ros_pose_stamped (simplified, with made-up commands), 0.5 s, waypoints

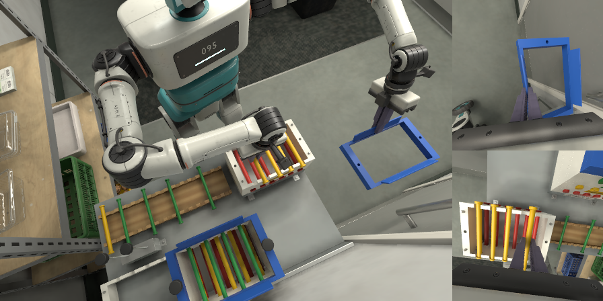R 413 -26 210, -9 -1 -100, -20 -98 3, 12. L 567 398 178, 33 -7 -94, 92 -19 34, 5. Base. Camera 589 -220 912, -33 18 -93, 56 82 -4
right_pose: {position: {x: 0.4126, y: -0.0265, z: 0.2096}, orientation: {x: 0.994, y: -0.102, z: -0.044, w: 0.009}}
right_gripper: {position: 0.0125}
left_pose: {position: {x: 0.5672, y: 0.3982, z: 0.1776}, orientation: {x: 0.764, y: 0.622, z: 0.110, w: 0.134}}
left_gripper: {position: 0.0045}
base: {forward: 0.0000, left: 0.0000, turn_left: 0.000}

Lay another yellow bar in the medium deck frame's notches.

right_pose: {position: {x: 0.4090, y: -0.0070, z: 0.1916}, orientation: {x: 0.994, y: -0.103, z: -0.041, w: 0.006}}
right_gripper: {position: 0.0004}
left_pose: {position: {x: 0.5669, y: 0.3978, z: 0.1797}, orientation: {x: 0.766, y: 0.619, z: 0.109, w: 0.135}}
left_gripper: {position: 0.0000}
base: {forward: -0.0001, left: 0.0000, turn_left: 0.000}
